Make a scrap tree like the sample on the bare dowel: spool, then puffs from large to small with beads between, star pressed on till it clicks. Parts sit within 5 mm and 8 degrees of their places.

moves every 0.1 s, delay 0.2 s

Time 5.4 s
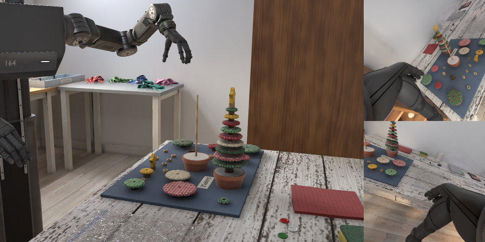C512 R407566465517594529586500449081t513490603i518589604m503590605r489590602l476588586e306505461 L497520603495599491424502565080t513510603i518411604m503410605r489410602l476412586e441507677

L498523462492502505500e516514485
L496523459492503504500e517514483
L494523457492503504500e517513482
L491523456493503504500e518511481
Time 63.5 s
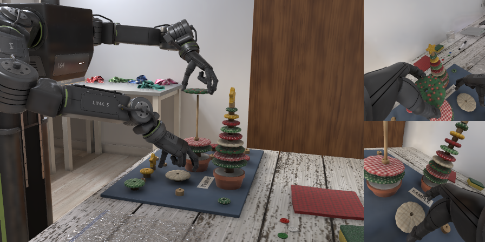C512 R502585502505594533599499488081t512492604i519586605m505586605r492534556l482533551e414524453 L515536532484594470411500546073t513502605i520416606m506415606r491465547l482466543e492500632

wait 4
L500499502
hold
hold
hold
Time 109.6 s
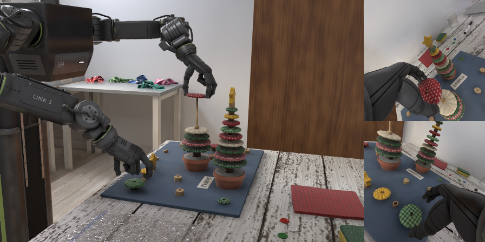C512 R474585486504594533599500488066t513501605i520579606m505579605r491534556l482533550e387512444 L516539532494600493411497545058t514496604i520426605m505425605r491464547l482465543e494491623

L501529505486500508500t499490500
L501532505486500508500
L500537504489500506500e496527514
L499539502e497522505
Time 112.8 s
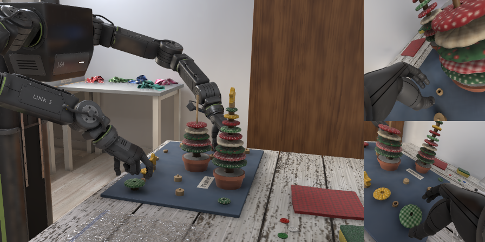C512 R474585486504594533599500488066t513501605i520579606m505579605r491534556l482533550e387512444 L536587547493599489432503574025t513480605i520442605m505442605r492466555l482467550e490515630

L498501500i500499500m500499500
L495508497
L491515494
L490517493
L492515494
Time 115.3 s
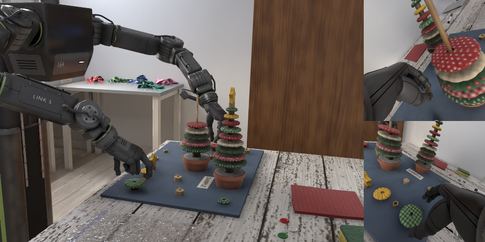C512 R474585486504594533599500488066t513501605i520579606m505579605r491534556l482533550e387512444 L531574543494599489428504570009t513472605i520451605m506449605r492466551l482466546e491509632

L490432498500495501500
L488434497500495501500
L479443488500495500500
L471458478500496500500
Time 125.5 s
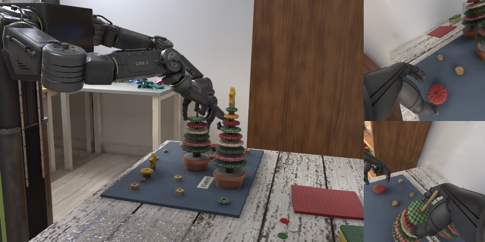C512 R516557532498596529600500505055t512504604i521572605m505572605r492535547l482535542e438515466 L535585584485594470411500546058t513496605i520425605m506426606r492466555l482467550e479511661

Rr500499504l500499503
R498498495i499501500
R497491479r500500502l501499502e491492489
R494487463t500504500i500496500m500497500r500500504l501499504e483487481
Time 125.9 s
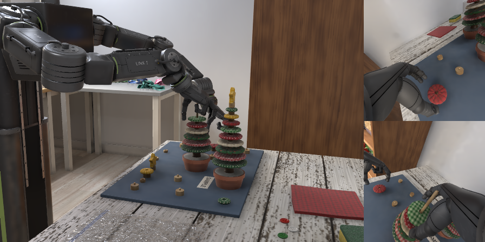C512 R516557532498596529600500505066t512500604i521578605m505578605r492534551l482533546e438515466 L535585584485594470411500546058t513496605i520425605m506426606r492466555l482467550e479511661

R483495457498502499500t500510500i500490500m500491500
R471509460496504499500t500513500i500488500m500488500l500500502
R461522467495505499500t500512500i500488500m500488500
R457528472495505500500t500511500i500488500m500488500
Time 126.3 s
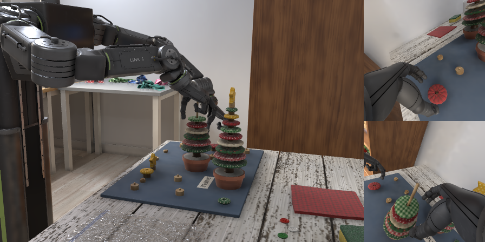C512 R515554522499596528600500505059t512503604i520575605m505575605r492534555l482533550e433512460 L535585584485594470411500546058t513496605i520425605m506426606r492466555l482467550e479511661

R456531475495505500500t500501500i500499500m500499500
R456531476494505500500t501506499i500498499m500498499r500500498l500500499
R456531476494505500500t500502500i500497500m500496500r499500500l501500500
R456531476494506500500t500503500m500495500l501500500
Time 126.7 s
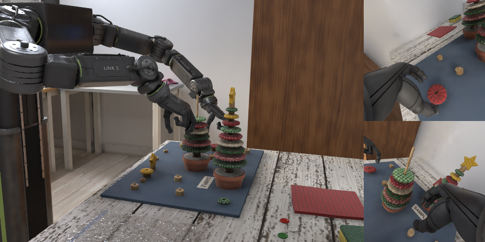C512 R501563511502597522600499498033t512516604i520561605m505562605r492534556l482533550e419515452 L535585584485594470411500546058t513496605i520425605m506426606r492466555l482467550e479511661

R456532476495506499500t500503500m500496500r500500501
R459533479495505499500t500504500
R468535488496504500500t500509499i499497499m500497499r500500498l500500498e478507498
R479534498t500499500i500499500m501500500r500501500l499500500e492510502
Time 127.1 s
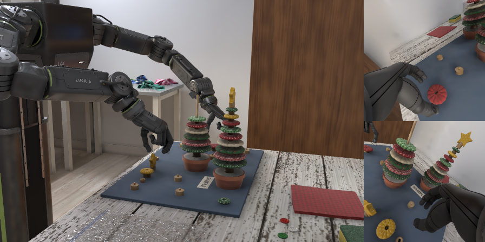C512 R486574501504599515600497491028t513518604i520559605m505559605r491534556l483533550e404517448 L535585584485594470411500546058t513496605i520425605m506426606r492466555l482467550e479511661

R489524503t500503500i500497500m500497500r500500499l500500499
R496511503499500500500t500497501i500501501m500501501r500500501l500500501
Ri500501500
hold
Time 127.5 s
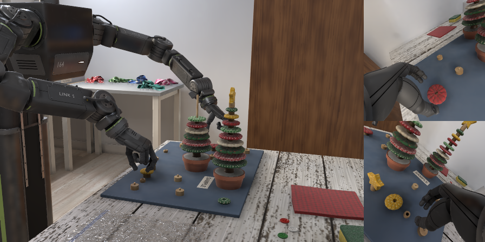C512 R477586498505599512599497488022t513522604i520557605m506557605r492534555l482533549e399520447 L535585584485594470411500546058t513496605i520425605m506426606r492466555l482467550e479511661

hold
hold
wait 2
R500500500
hold
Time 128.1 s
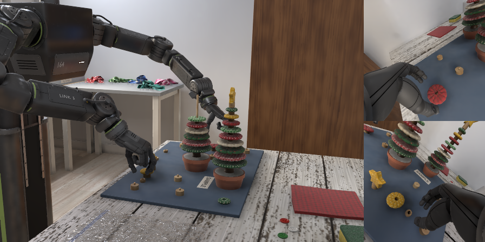C512 R477587498505599511599496488024t513521605i520558605m505558605r492534555l482533550e399520447 L535585584485594470411500546058t513496605i520425605m506426606r492466555l482467550e479511661

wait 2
R500507506
R500515511
R500518513
R500516510
R500511506
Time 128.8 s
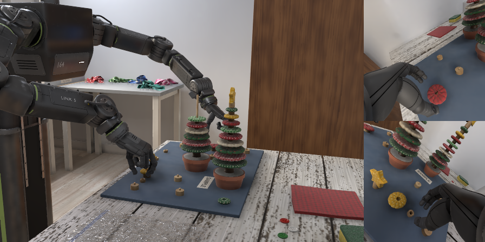C512 R478589500505599511599496488024t513521605i520558605m505558605r492534555l482533550e400522448 L535585584485594470411500546058t513496605i520425605m506426606r492466555l482467550e479511661

R500506503t500504500i500498500m500497500
R499503502t500506500i500495500m500495500
Rm500494500
R499501500t500505500i500495500m500494500
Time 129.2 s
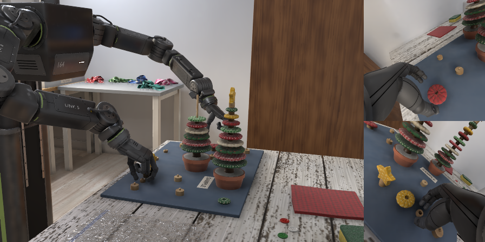C512 R478594503505599511599497488023t513521605i520557605m505558605r492534555l482533550e401526450 L535585584485594470411500546058t513496605i520425605m506426606r492466555l482467550e479511661

Rt500505500i500495500m500494500
Rt500505500i500495500m500494500
Rt500500499i500495500m500500499
Ri500495500
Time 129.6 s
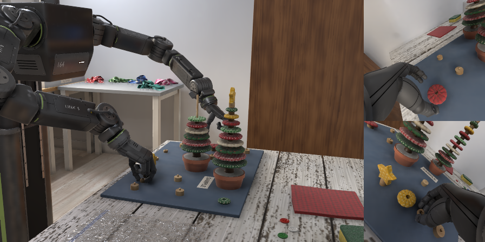C512 R478594503505599511599496488011t513527605i520551605m505551606r492534555l482533550e401526450 L535585584485594470411500546058t513496605i520425605m506426606r492466555l482467550e479511661

Rt500507498i500499499m500496498
Rt500509498m500495499r500500498l500501498
R499496500l501500498
R499480501i499498500r500500497
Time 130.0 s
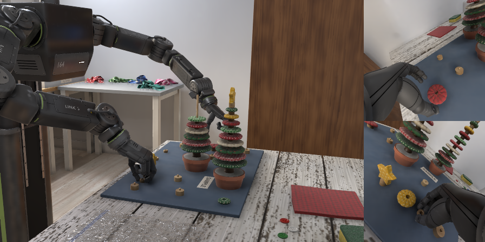C512 R478594503505599511599496488010t513527605i520548606m505551605r492534555l482533550e401526450 L535585584485594470411500546058t513496605i520425605m506426606r492466555l482467550e479511661

R501462501m500494498l500500498
R505449505500498500500t500506499i499497499
R511445510500496500500e513478494
R520445516500493500500r500501499l500501499e524479498
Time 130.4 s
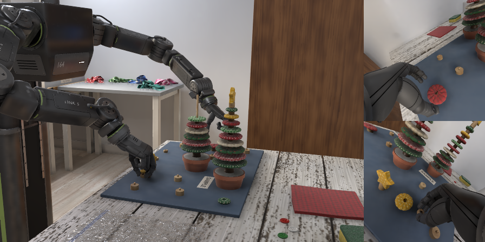C512 R478589503505599511599496488009t513529605i520549606m506551606r492534553l482533548e401524449 L535585584485594470411500546058t513496605i520425605m506426606r492466555l482467550e479511661

R527446521500491500500t501508498m499495498
R531447524500489500500i500499500r500501499
R532447526500489500500
R533447526500488500500
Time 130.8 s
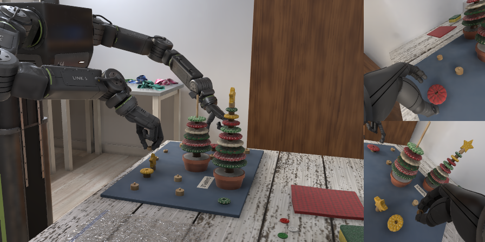C512 R484569508504599511600496495009t513528605i520548605m506550606r492534552l482534546e408517448 L535585584485594470411500546058t513496605i520425605m506426606r492466555l482467550e479511661

R533447526501488500500t499507498
R533447526501489500500
R533448526500489500500e540477519
R536455529500491500500e542478524
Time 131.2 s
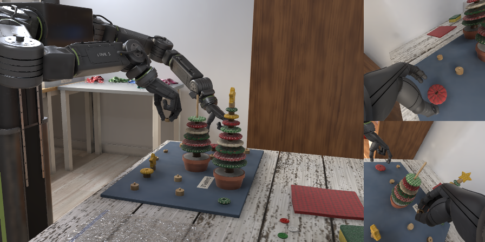C512 R496551517502599511600497509009t514528605i520549605m505550606r492535551l482534546e421511452 L535585584485594470411500546058t513496605i520425605m506426606r492466555l482467550e479511661

R539466530500492499500e542482529
R535484527
R527500521
R515506512m500494497
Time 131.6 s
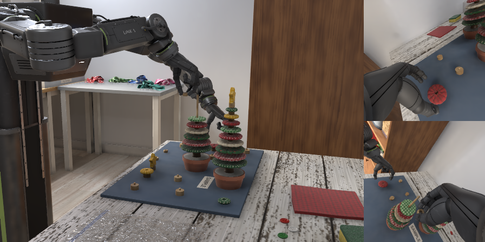C512 R509535527500599512598497521009t513528605i520549605m505550606r492535551l482534546e436503461 L535585584485594470411500546058t513496605i520425605m506426606r492466555l482467550e479511661

Ri500497499r500500499
R500502500
hold
hold
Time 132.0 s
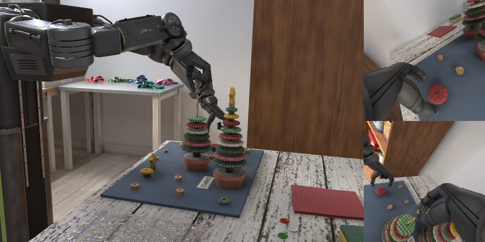C512 R516535533500599512597497523009t513528605i520549605m505550606r492535551l482534546e442503467 L535585585485594470411500546058t513496605i520425605m506426606r492466555l482467550e479511661

hold
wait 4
R498499499
R498499498
R498500497
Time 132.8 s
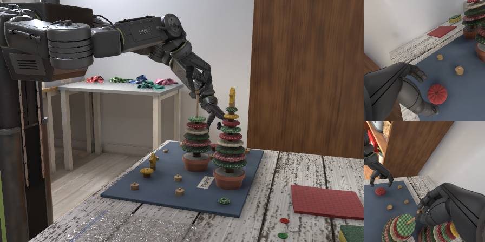C512 R516535533501599512597496522009t513528605i520548605m505550606r492535550l482534546e442503467 L535585584485594470411500546058t513496605i520425605m506426606r492466555l482467550e479511661

R499503498
R499505499
R499506499
R498506499
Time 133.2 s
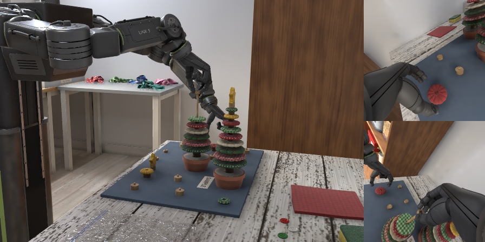C512 R516536532501599512597496522009t513528605i520548605m505550606r492535550l482534546e442504466 L535585584485594470411500546058t513496605i520425605m506426606r492466555l482467550e479511661

R498506499
hold
hold
hold
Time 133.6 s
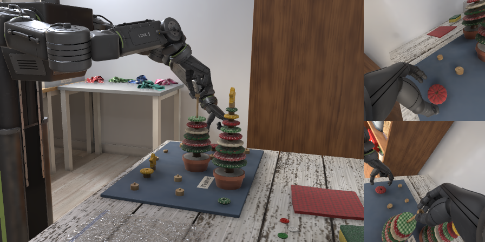C512 R516538532501599512597496522009t513528605i520548605m505550606r492535550l482534546e441505466 L535585584485594470411500546058t513496605i520425605m506426606r492466555l482467550e479511661

R499512499504500501500 L496507495
R499524498507500502500t499511497m500493497l500500499 L494515490
R499533497509500502500t499512496i499497499r500501498l500501498 L493519489e505510487
R499534497509500501500m499493497 L494516490
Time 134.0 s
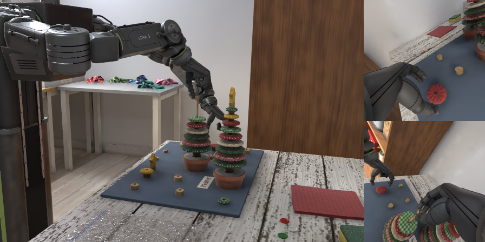C512 R516539532501599513597496522009t513528605i520548605m505550606r492535550l482534546e441506466 L535585584485594470411500546058t513496605i520425605m506426606r492466555l482467550e479512661

R499526498506500501500l500501498 L495510494
R498517500t499511497r500501498 L497506497t500499500i500502500m500503500
R498508500501500500500t499508498i499498499m500494497r500500499 Lt500497500i500505500m500505500
R499504500t499506499i500499500m500495498 L499501500
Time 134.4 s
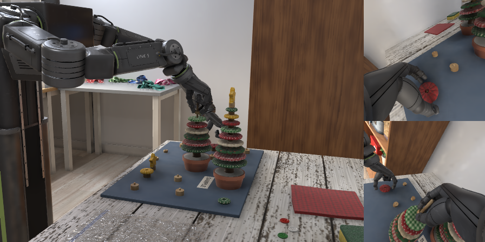C512 R516551532498597523597497522008t513529605i520548605m505550606r492536548l481535544e438513465 L533592581484594470411500546057t513496605i520425605m506426606r492466555l482467550e480515658

R499502499t500502500m500498500r500500501 Lt500497500i500505500m500505500
Rt500500499i500501500m500501500r500500501 L498500500t500497500i500505500m500505500
Rt500499500m500501500 Lt500497500i500505500m500505500
Rt500499499i500502499m500502499 Lt500497500i500505500m500503500
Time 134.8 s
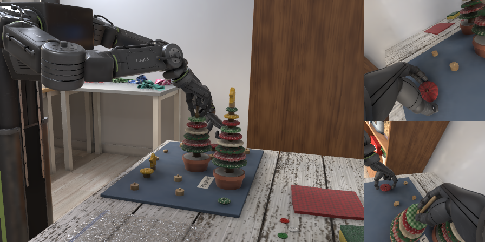C512 R516553532498597524597497522010t513527606i520549606m505550606r492536548l481535543e438514466 L534592581485594470411500546049t513493605i520431605m506432606r492466555l482467550e480515657

Rt500498500i500503500m500503500 Lt500497500i500501500m500500499
Rt500495499i500506500m500506499r500499501l500500501 Lt500496500
Rt499493500i500508501m500507500l501498502 Lt500499500i499502500m500502500
Rt499495500i500506500m500505500r500497503l501498505 Lt500495499i499505499m500506499r500500499l500500499
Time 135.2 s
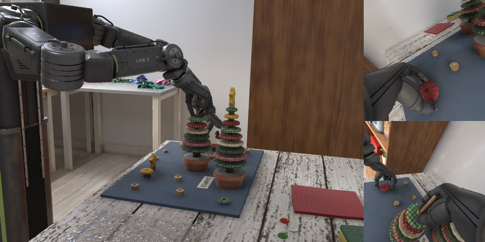C512 R516553532498597524597497522014t513526605i520552605m505553606r492536548l481535543e438514466 L534592581485594470411500546044t513490605i520434606m506433605r492466555l482467550e480515657

Rr500499505l500499503 Lt500493499i499507499m499507499r500500497l500500498
Rl500500502
R499495490l500500501 L498490498t501492499m500506499l501500498
R500487472r500500502l501499503 L496474494r500500498l501500498
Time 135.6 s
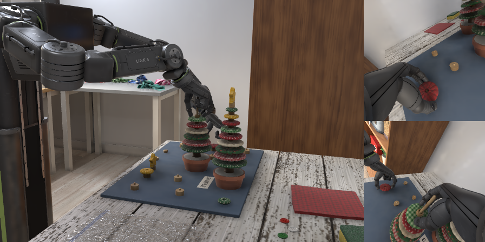C512 R516553532498597524597497522026t513520605i520558605m505559606r492533553l482533547e438514466 L534592581485594470411500546042t513489604i520435605m505434605r492466554l482467548e480515657

R491488461501502500500t500496500i500505500m500504500l500500501e481489480 L493457486r500500498
R473498462502506500500t500490499i500510500m500510499l500500502 L490446478r500500498l500500498
R457512471503510501500t500489499i500511500m500511499 L488441472
R449524478503511502500m500508500 L487439470t500491499r500500498l500500498e509478493
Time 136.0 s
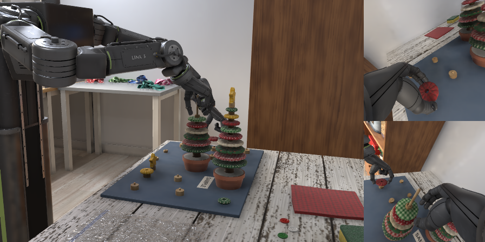C512 R515550523498597524598496521030t513518605i520561605m505561606r492534555l482533549e434512462 L533583578485594470411500545042t513490604i520435605m505435605r492467551l483467546e480513659

R449532484503511502500t500496500 L487439470e510475491
R453540487503511502500 L487440470
R457545489504511502500 L487440470r499499499l500499499
R461548490504511502500 L487441470
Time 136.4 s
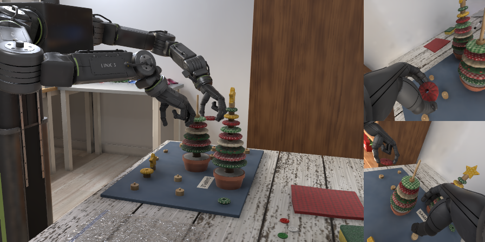C512 R499559515501596528600497507049t512509604i520570605m505570605r492534555l482533550e419514452 L529562567485594470411500545042t513490604i520436605m506435605r492467549l482467544e482505658

R462550490504510501500 L486444466
R463550490503510501500 L483451460
R469541492502508501500 L480463452r500499499l500499499e516483461
R481524495501505501500 L478477445e516488453
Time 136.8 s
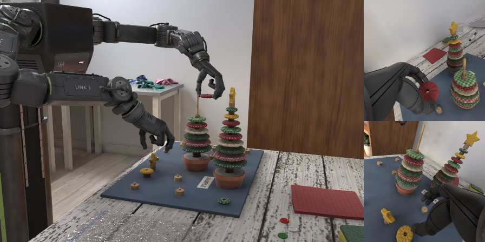C512 R485576511503595532600499494050t512508604i520570605m505571605r492534555l482533550e405521449 L525541556485594470411500545042t513490604i520436605m506435605r491466548l482466544e486498653

L479492447e513494453
R498502500 L482504457
L488509473
L493506488
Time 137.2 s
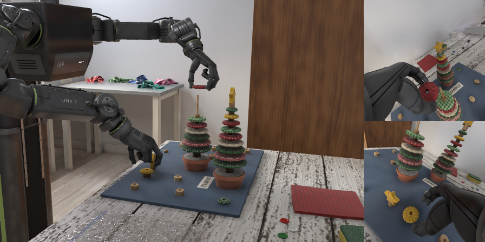C512 R479585508504594533599500488050t512508604i520570605m505571605r492534555l482533550e398524449 L518534537484594470411500546042t513490604i520436605m506435605r492465547l482465543e491493638

L497502497
hold
hold
hold
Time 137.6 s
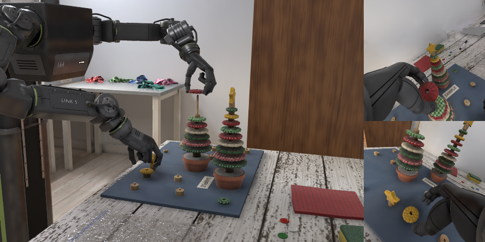C512 R479585509504594533599500488050t512508604i520570605m505571605r492534555l482533550e398524449 L516536532485594470411500546042t513490604i520436605m506435605r492465547l482465543e493494632

hold
hold
R500499502 L500499502
L500499503
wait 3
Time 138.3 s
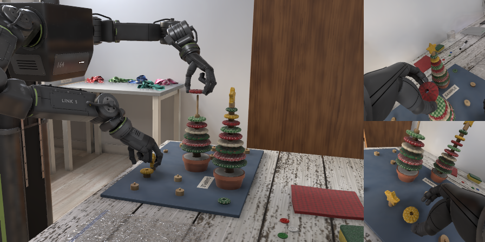C512 R479585509504594533599500488050t512508604i520570605m505571605r492534555l482533550e398525449 L516536532485594470411500546042t513490604i520436605m506435605r492465547l482465543e493494632

hold
L500501500
L500502500
L500504500
L500505501
L499506501
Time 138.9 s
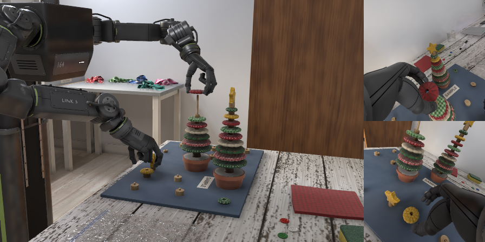C512 R479584509504594533599500488050t512508604i520570605m505571605r492534555l482533550e398525449 L516537532485594470411500546042t513490604i520436605m506435605r492465547l482465543e493495632

L499506501
L499505501t499491499i500504499r500499499
hold
hold
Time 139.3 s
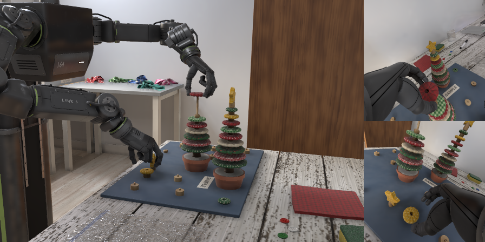C512 R479584509504594533599500488050t512508604i520570605m505571605r492534555l482533550e398525449 L517539532485594470411500546042t513490604i520436605m506435605r492465547l482465543e493496632

hold
L499520501
L499538501
L499539501
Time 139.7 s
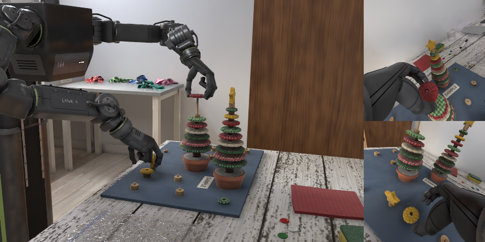C512 R479585509504594533599500488050t512508604i520570605m505571605r492534555l482533550e398525449 L517540532485594470411500546042t512490604i520436605m506435605r492464547l482465543e493496632

L499525501e499511499
L499510501t501491500i500504500
L499504501t501493500i500503500m499503499
Lt500498500i500501500m500501500
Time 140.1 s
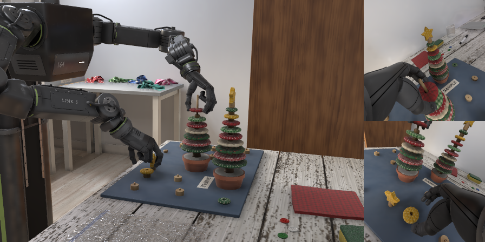C512 R479585509504594533599500488050t512508604i520570605m505571605r492534555l482533550e398525449 L517551532484594470411500546042t511490604i520436605m506435605r492464547l482465543e492502632

L499501501t500501500i500499500m500499500
Lt500501500i500499500
Lt500502500i500498500m500498500
Lt500502500i500497500m500497500
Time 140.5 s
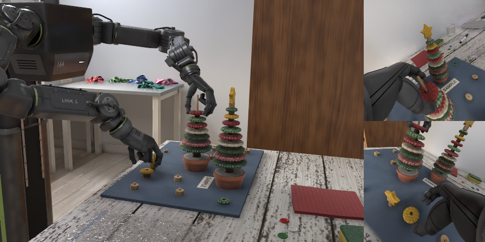C512 R479585509504594533599500488050t512508604i520570605m505571605r492534555l482533550e398525449 L517552532485594470411500546044t512491604i520435605m505434605r492464547l482465543e492503631

Lt500505500i500493500m500493500r500501501l500500501
Li500493500m500493500r500502503l501502502
Lt501503500r500501505l500501503
L501498504i499497500l501502504
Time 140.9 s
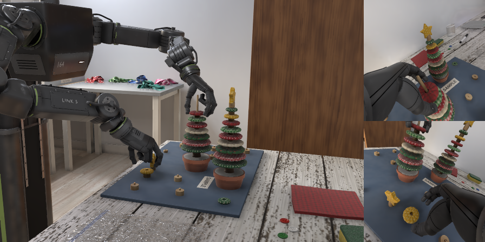C512 R479584509504594533599500488050t512508604i520570605m505571605r492534555l482533550e398525449 L517553532485594470411500546050t511494604i521431605m505430605r492465547l482465543e492503631

L507492519t501500500r500500502l500501505
L512487535t501496500i500504500m500503500r500500504
L504496546502500499500t500491500i500510500m500509500l500500503
L490512548504500497500t500488500i500513500m500512500r500500503
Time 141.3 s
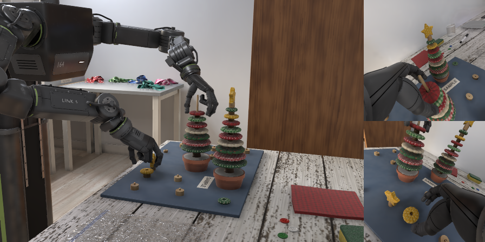C512 R479585509504594533599500488050t512508604i520570605m505571605r492534555l482533550e398525449 L517552534485594470411500546058t512496604i520426605m505425605r492466552l482467547e492502633

L478526545505500496500t500488500i500512500m500512500
L472533542506500496500t500490500i500505500m500505500e487509532
L470535540506500496500t500497500i500504500m500505500
L469537539506500496500t500497500
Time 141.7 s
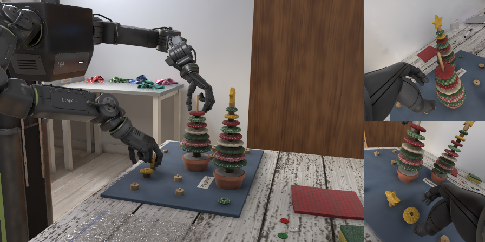C512 R479584509504594533599500488050t512508604i520570605m505571605r492534555l482533550e398524449 L516554550488595473411501545035t513485604i520438605m505437605r492466555l482468550e488503647

L470536539506500496500
L470536539506500496500t501493498i500504499m500504498r500500498l500500498
L470536539506500496500t500499500i500501500m500501500r500501500l500499500
L470537536506500497500i500499500r500500501
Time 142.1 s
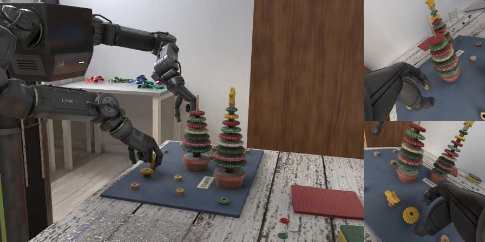C512 R479584509504594533599500488050t512508604i520570605m505571605r492534555l482533550e398525449 L505567564493598480411503545026t513480605i520442605m505441605r492466555l482467550e482507657

L474538524504500498500l500500501
L479537512503500498500m500499500e494518500
L487526503
L493513500
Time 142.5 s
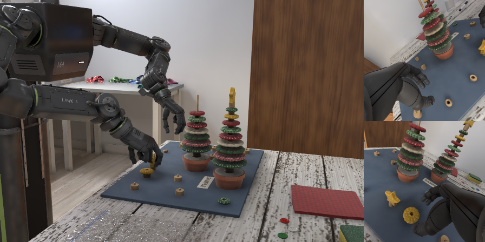C512 R479584509504594533599500488050t512508604i520570605m505571605r492534555l482533550e399525449 L495580576497599486411503545024t513479604i520442605m505442605r492466556l482467550e475513665

hold
hold
hold
hold
